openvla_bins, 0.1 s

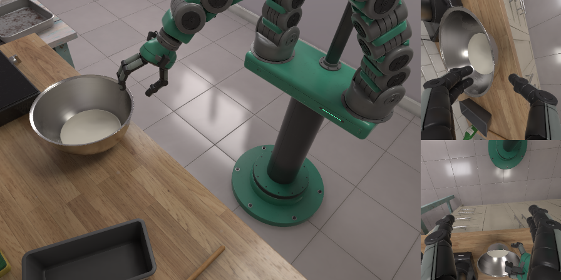R -50 -395 941, -6 63 77, 68 59 -43, 126, tips 0 -75 146, 12 74 147, -12 74 147. L -195 -140 870, -60 65 47, 72 19 66, 62, tips 0 40 146, 12 -39 147, -12 -39 147. Camera 751, 6 -63 -77

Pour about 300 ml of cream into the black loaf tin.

128 128 128 128 128 128 255 128 128 128 128 128 128 128 128 128 123 137 136 128 128 128 85 128 124 128 128 131 128 128 131 128
